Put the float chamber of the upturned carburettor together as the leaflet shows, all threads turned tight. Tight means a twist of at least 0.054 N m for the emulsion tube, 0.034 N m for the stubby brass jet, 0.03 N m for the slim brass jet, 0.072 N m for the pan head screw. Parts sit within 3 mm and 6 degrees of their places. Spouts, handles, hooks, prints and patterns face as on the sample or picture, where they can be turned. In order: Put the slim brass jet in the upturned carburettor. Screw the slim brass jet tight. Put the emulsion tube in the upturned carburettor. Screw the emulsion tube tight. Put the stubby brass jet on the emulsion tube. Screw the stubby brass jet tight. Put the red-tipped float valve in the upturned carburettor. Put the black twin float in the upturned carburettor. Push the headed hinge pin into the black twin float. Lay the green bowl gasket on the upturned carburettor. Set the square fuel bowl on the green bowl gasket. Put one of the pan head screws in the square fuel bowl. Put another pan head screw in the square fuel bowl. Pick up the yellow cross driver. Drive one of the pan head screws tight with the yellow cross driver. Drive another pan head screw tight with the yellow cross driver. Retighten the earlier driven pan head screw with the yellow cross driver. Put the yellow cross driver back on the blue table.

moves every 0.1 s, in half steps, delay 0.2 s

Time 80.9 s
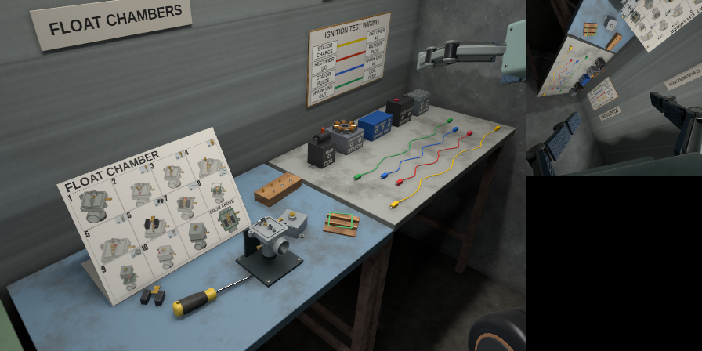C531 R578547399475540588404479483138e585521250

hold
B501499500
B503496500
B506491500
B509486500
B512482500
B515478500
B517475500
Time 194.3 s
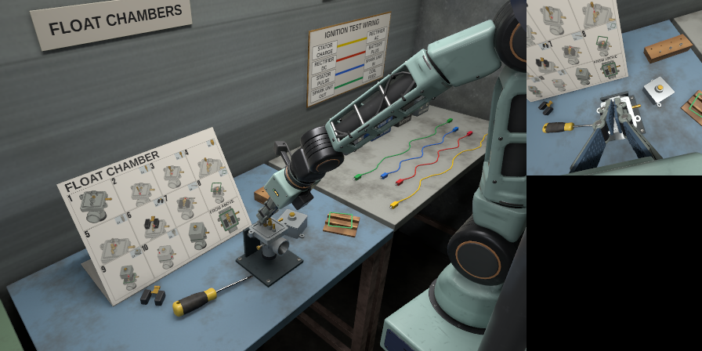C531 R500644439460582542572500569003e591531387

R500500500
hold
hold
hold
hold
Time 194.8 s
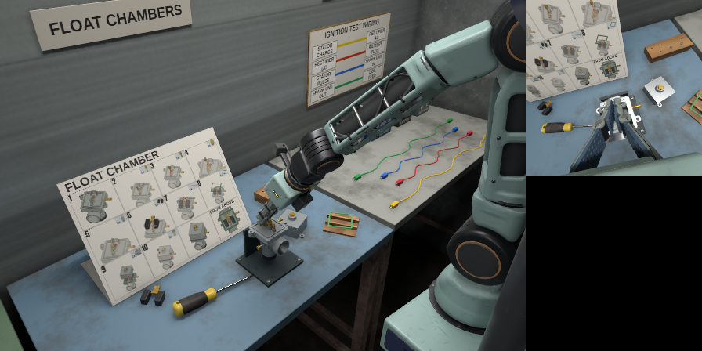C531 R500644439460582542572500569003e591531387

hold
R502500499500500500510
R502500499500500500508
hold
hold
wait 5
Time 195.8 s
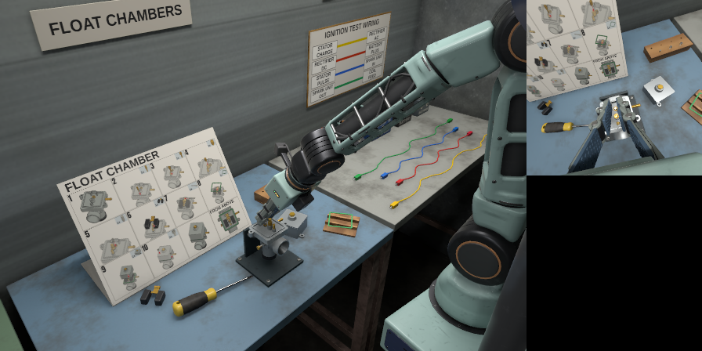C531 R500644439460582542572500569014e591531387

R498480501
R496460501500502500540
R482454491499504498540
R462464480496508498540
R429482464493520497540
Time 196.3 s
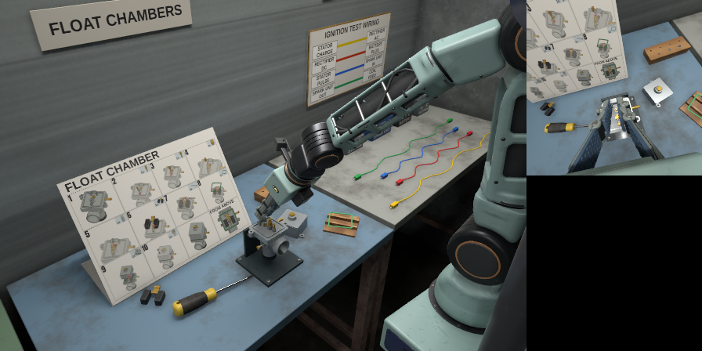C531 R499638439461582542573500568017e594531384

R403500450493530497534
R388514443492538496500
R385520443493544497500
R387528445494546499500
R388534443496548498500
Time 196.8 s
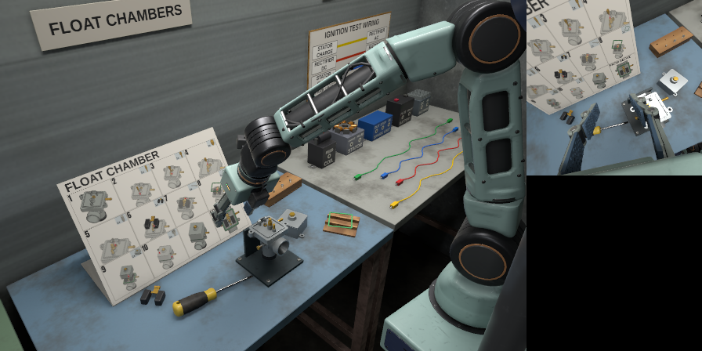C531 R476637427475586544588501547068e567538398

R392540446499548498500
R396546448501544502500
R407554453504536502500
R417558457504530502500
R437562468504522502500
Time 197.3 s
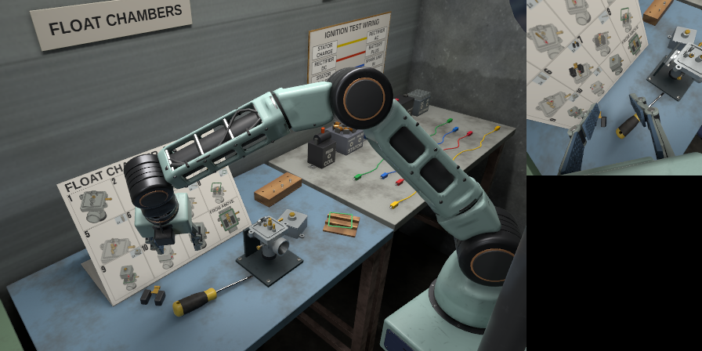C531 R447647412498588548600499505068e528566393

R458560481502514503500
R475550493501506502500
R490538500
R496522501
hold
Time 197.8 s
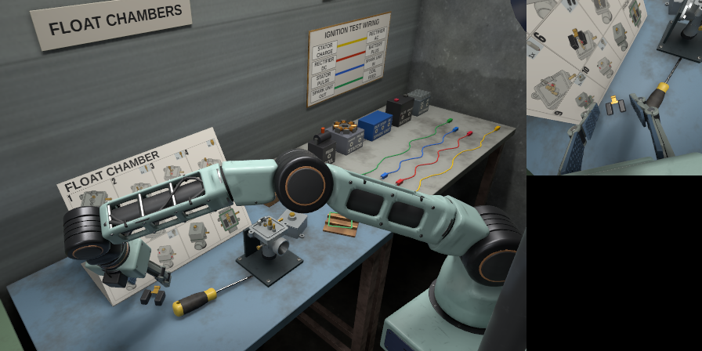C531 R434663405507587550599499489068e515589385

hold
hold
hold
R500500500
R500504500
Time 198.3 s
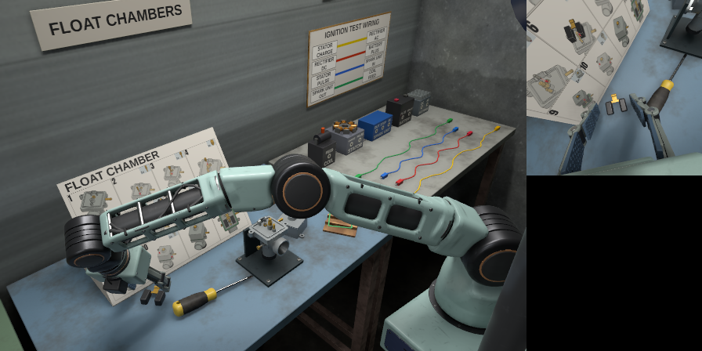C531 R434665405506587550599499489068e515589385

R501518502
R501528504500502500500
R501528504
R500524500
R500518500
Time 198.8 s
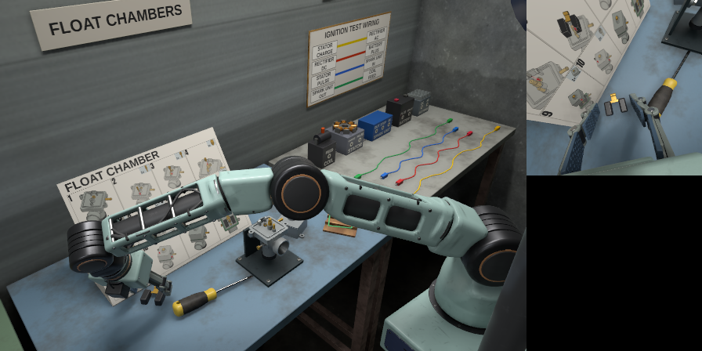C531 R434670406506587550599499489068e515590385

R500514500
hold
hold
R500498500501500502480
hold
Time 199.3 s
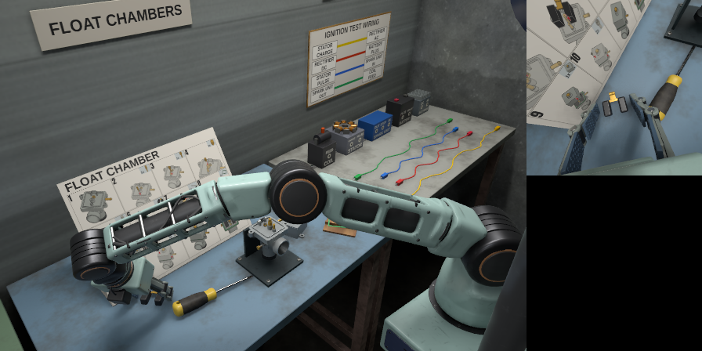C531 R434673406506587550599499489068e514592385

hold
hold
hold
R500500500500500500497
hold
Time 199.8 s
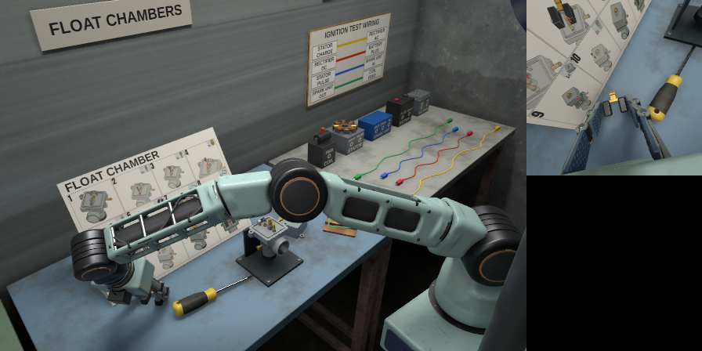C531 R434672406506586550599500489049e514591385

hold
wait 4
Re500498490
R500498500
R499482498
R501460502497500499500
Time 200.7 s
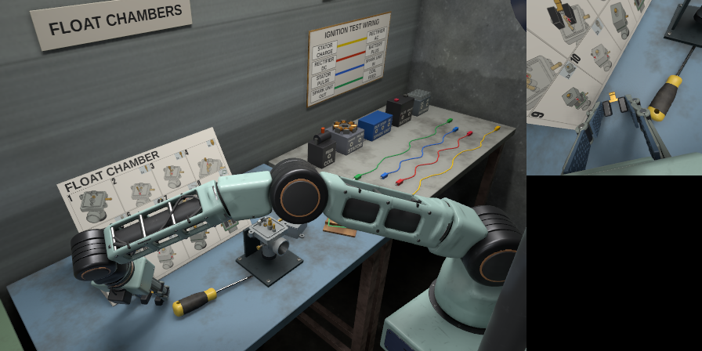C531 R434672406506586550599500489049e515591384

R511436505497494499500
R522418511497484499500
R546408522494474499500
R570408532494468499500
R592418541494462499500
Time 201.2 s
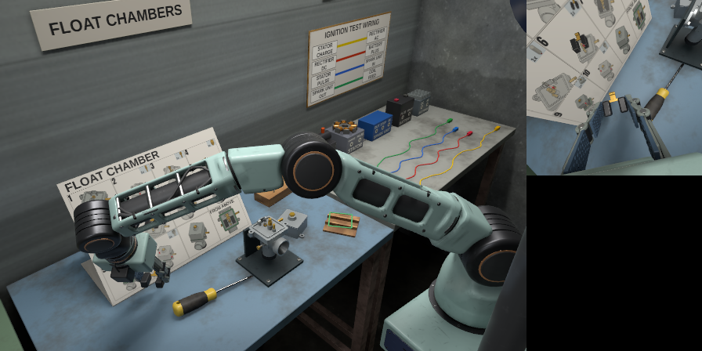C531 R439655408500588548600500500049e524572388

R603432543494458499500
R612446547496456498500
R615454547499454498500
R617464550502456499500
R617472550503458501500
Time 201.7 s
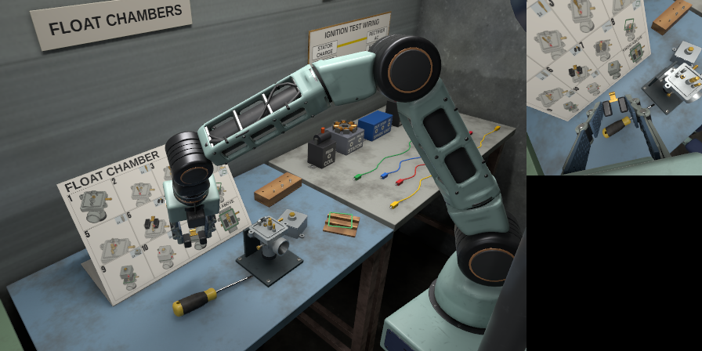C531 R467636420480589542592501540049e562540396

R613480548503464501500
R609488546504470499500
R592500539503478498500
R573510532502486499500
R545522520502494499500
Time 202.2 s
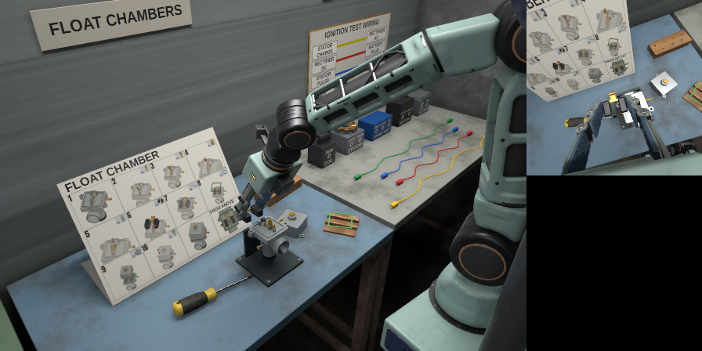C531 R497632433466587537574501567049e595531383

R520526508
R504520502
hold
hold
hold
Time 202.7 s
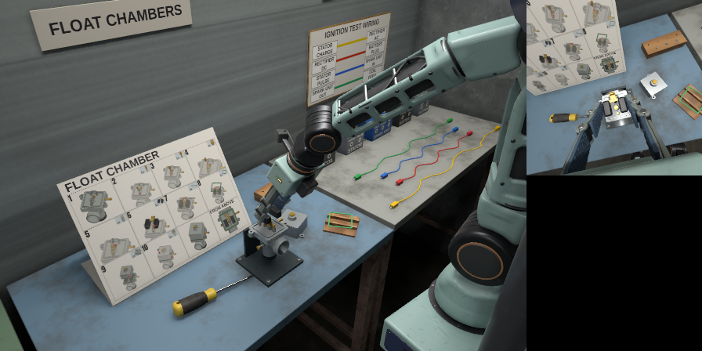C531 R503637436465586536572500569049e597531382

R500502500
R502506499
R502508496
R501510497
R501510497
R503510498
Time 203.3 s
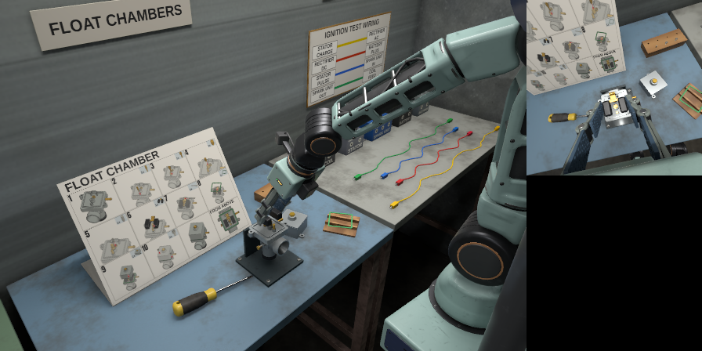C531 R503638435465586536572500569049e596531382

R503510498500498500500
R502510499
R500510500
R499510498
R500510500
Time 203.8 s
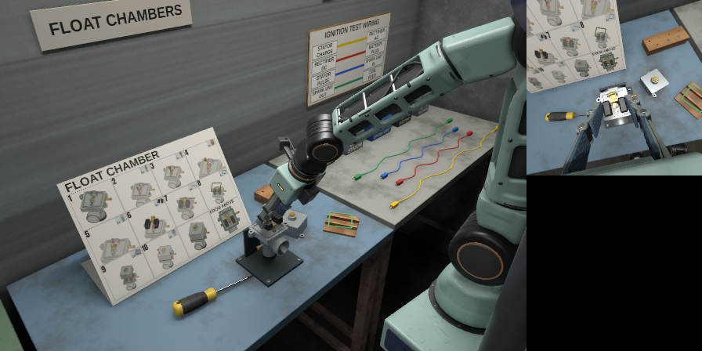C531 R504641435465587536572500570049e596531383

R500510500
R500510500
R500510500
R500496500
hold
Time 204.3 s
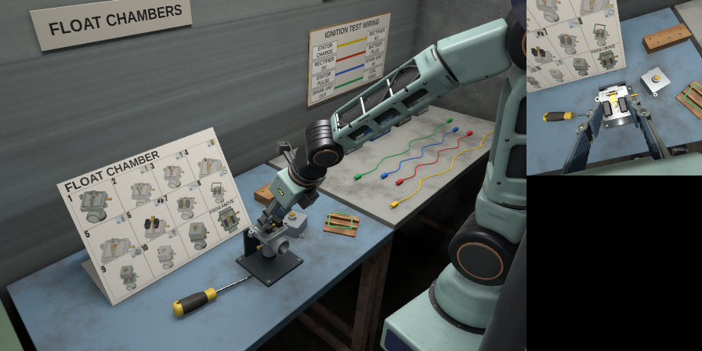C531 R504644435465587536572500570049e594531384

hold
hold
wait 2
R500502500
R502502499
hold
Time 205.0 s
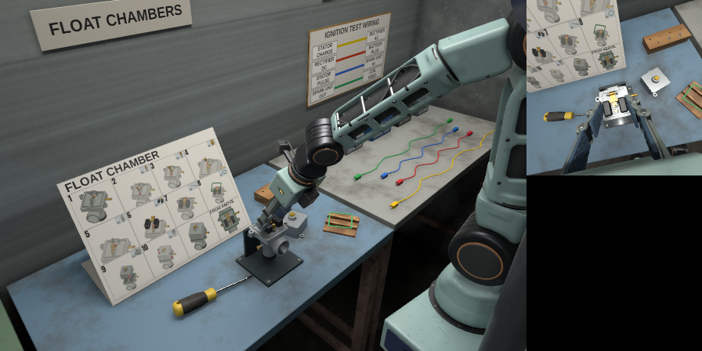C531 R504642435465587536572500570049e595531384

R501500502
hold
R500500500
R498500497
hold
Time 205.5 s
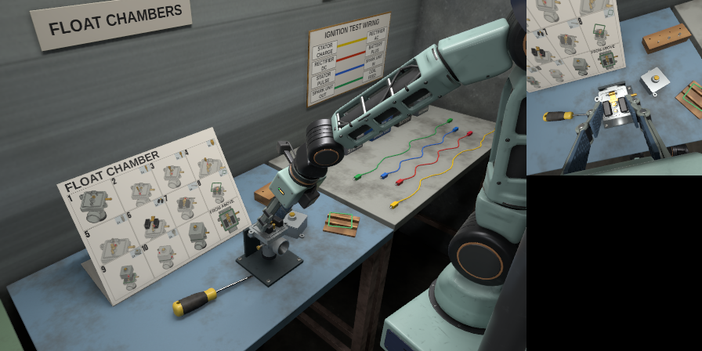C531 R504643435465587536572500570049e595531384

hold
hold
R501500502
hold
hold
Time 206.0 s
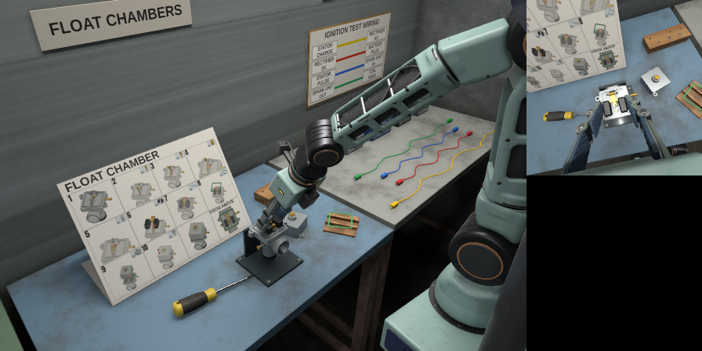C531 R504643435465587536572500570049e595531384

hold
R500502500
R500506500
R500508500
R500508500
R500500500
hold
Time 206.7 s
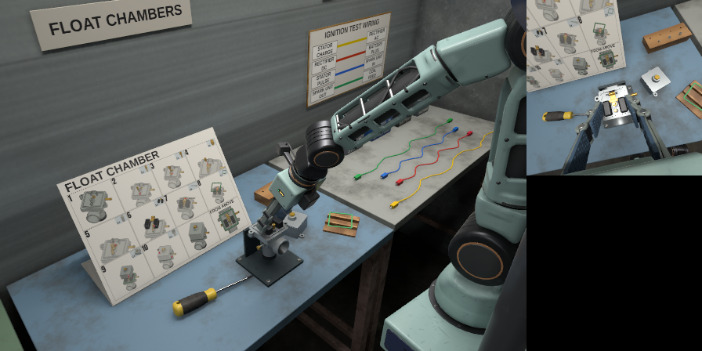C531 R504644435465586536572500570049e594531384

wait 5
R500502500
hold
R501502502
hold
R500502500
R497502499
R496502498
hold
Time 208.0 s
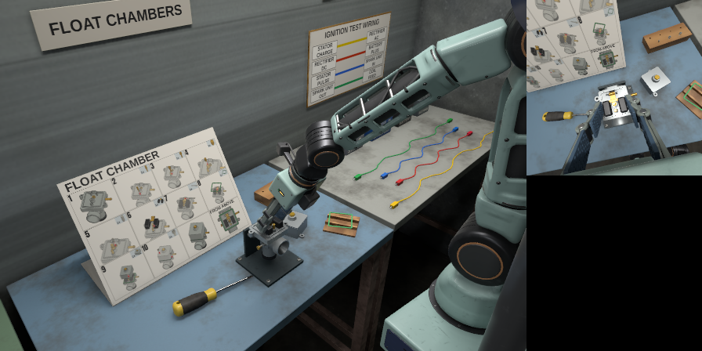C531 R504644435465587536572500569049e594531384

R500502500
hold
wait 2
R500504500
R500508500
R500512500
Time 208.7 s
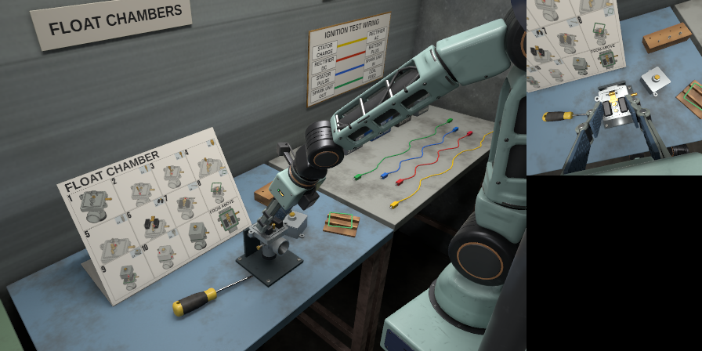C531 R504644435465587536572500569049e594531384

R500500500
hold
hold
hold
hold
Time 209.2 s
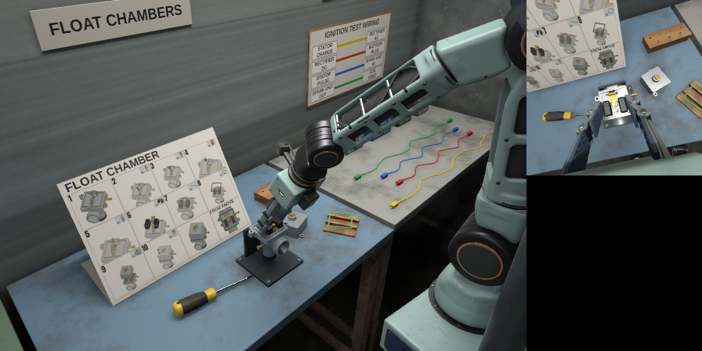C531 R504644435465587536572500570049e594531384

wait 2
R498500501
R495500503
R493500505
R493500505
hold
R500500500
hold
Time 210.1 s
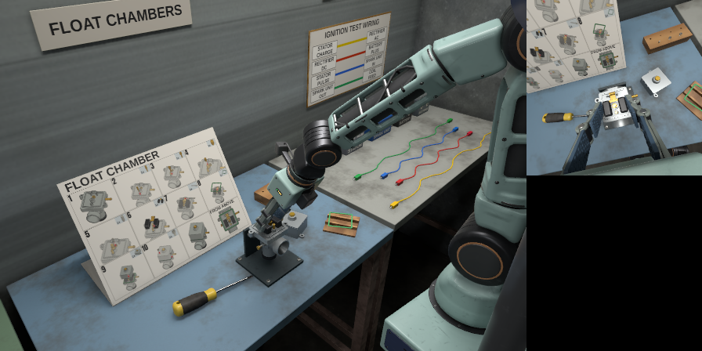C531 R503644435466587536572500569049e593531385

hold
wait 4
R501500497500500500513
hold
hold
hold
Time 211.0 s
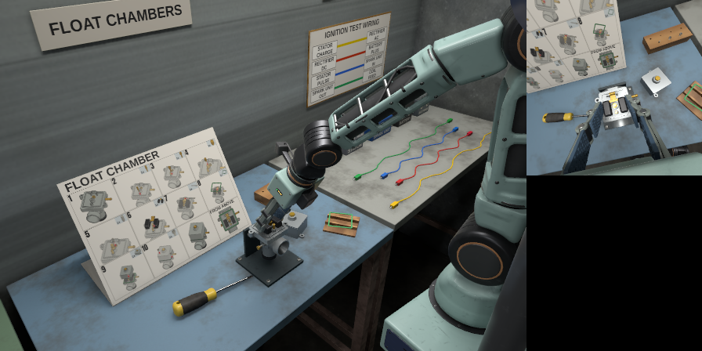C531 R503644435465587536572500569057e594531385

hold
hold
R501480502
R496460505500502500460
R479458526502510499460
R461472553504522495460
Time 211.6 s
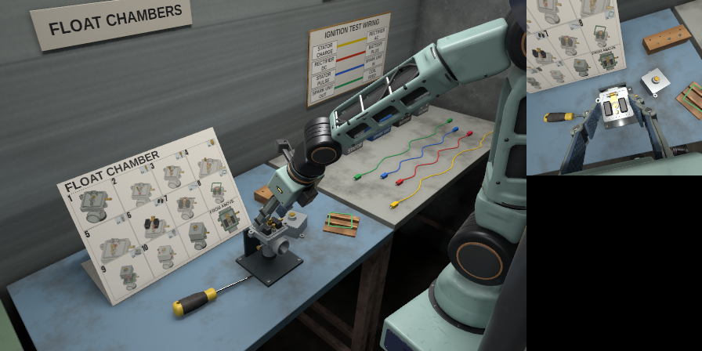C531 R503639436465587536572500569062e596531383

R464490588506538491463
R476500614510550493500
R495512620515556497500
R509518612520556498500
R518520607524556500500
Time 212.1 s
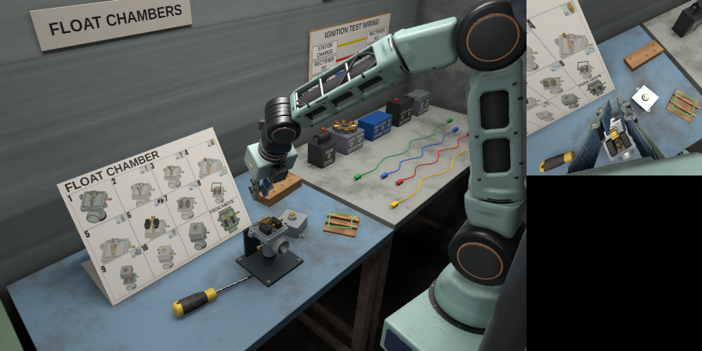C531 R497637460487585551592492538017e578534398

R520526603528554502500
R521532602532552505500
R520538600533548506500
R518546600533542506500
R514556595531536506500
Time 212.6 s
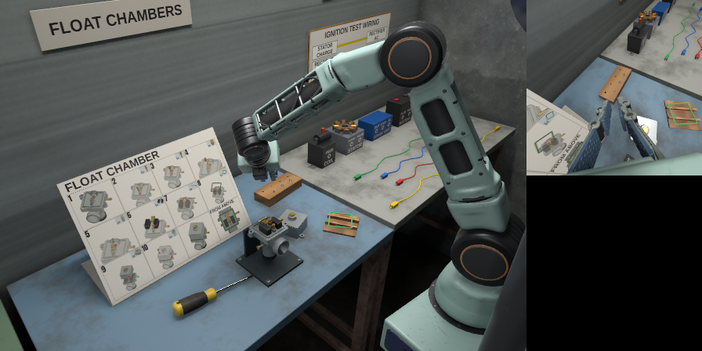C531 R502644488516570570599491486017e557546410

R509562574523524506500
R506560547515514504500
R501550523509506503500
R500538507
R500520500
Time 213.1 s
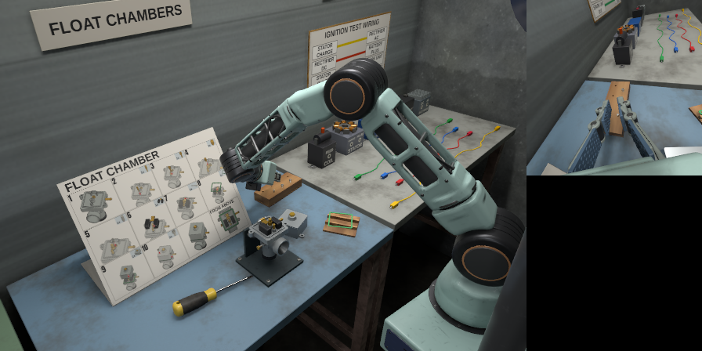C531 R504660505530557576593499464016e541562418

hold
hold
hold
R499512498
R499522498
R500522500
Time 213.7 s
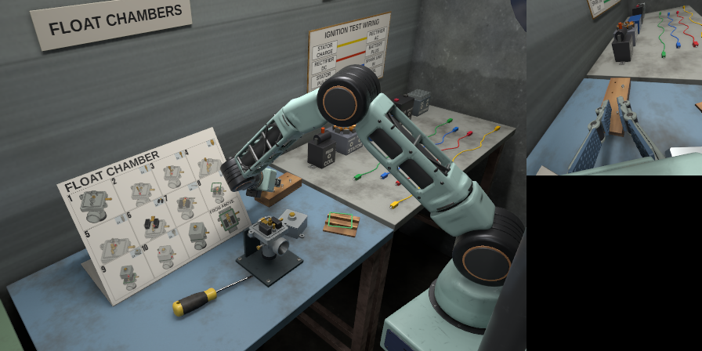C531 R504662505529557577594500465017e539564418

R500516500
R500510500
hold
hold
R500498500500500500484
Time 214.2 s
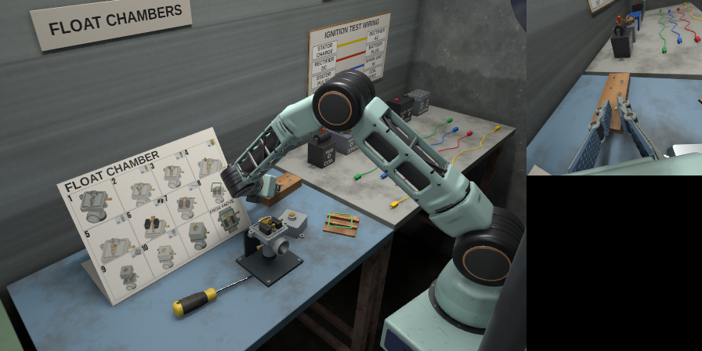C531 R504667505529557577594500465017e537566419

hold
hold
hold
hold
hold
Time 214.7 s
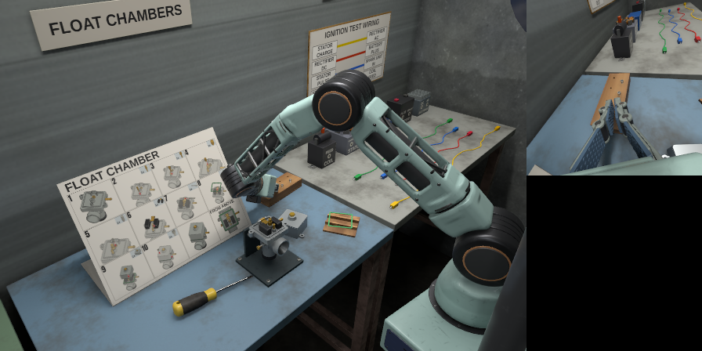C531 R504667505529557577594500465004e538566419

hold
hold
R500484500
R502464499498500501500
R502450499495500503500
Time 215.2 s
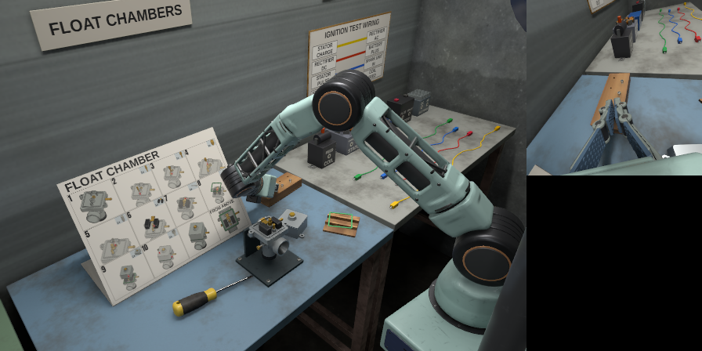C531 R504666505529557577594500465004e538565418

R504448495488502508500
R508438480476504519500
R514430464464506529500
R513438452456508535500
R511454449453510537500
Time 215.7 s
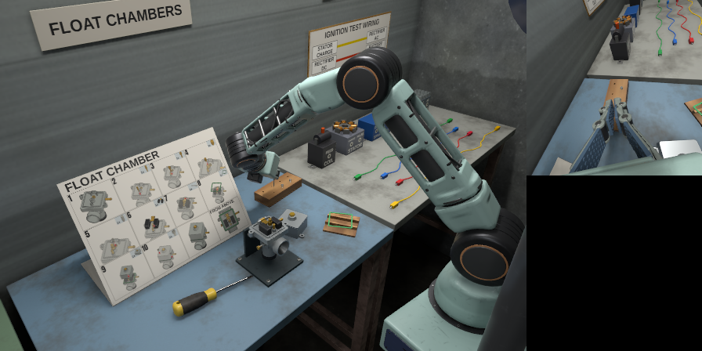C531 R506650501521572566592507462004e553551417

R510468447450512537500
R510474447449512535500
R510482447449512535500
R509488446448512534500
R507492439447512532500e551496525
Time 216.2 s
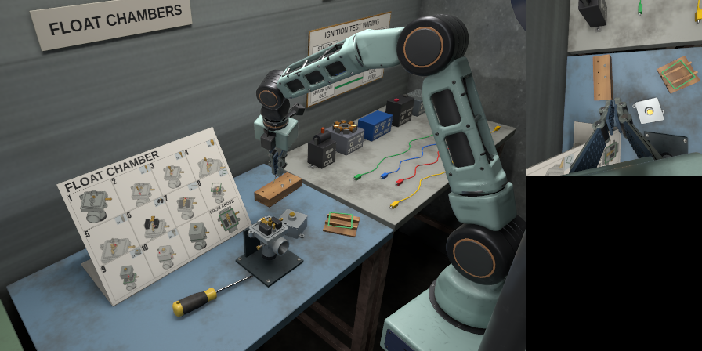C531 R509640486497596526583517447004e575541417

R505494436446512530500
R506498431444512529500
R503502423444510529500
R500504412447510525500
R499508411451510521500
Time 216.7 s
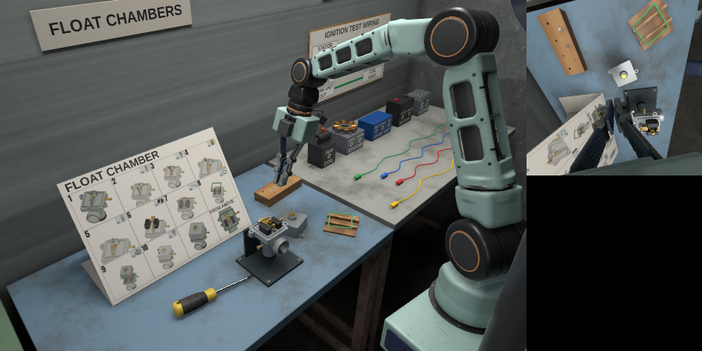C531 R510639468470593481573510432004e587540422

R499520428469506514500
R500530451485502506500
R499534474
R499532491
R500520500
